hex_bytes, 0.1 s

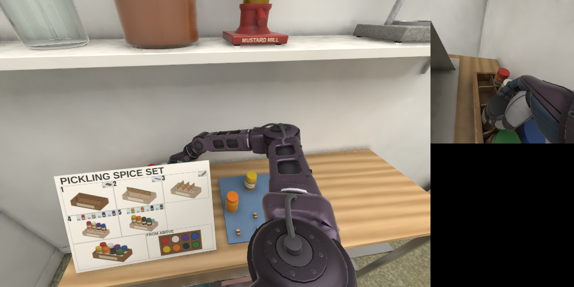R -164 518 454, -19 94 -27, -83 -1 55, 36, tips 13 14 104, 20 62 105, 5 62 105, -9 36 47, -19 35 43. Base. Head -50 38. Camera 609, 0 62 78, 100 0 0

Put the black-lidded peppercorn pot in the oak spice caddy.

7F380081E800800800BCA800800800800800800800800800800800800800800800800800800800800
